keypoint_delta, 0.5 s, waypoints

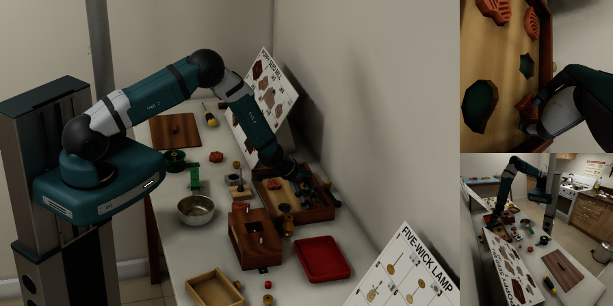R 235 1212 1740, 38 88 -29, 52 6 85, 17, tips 16 24 124, 15 66 126, 7 46 63. Base. Camera 1245, 0 51 86, 100 1 0

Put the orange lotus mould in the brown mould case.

R498482504491499484510502514t500489500i501518499m500499505
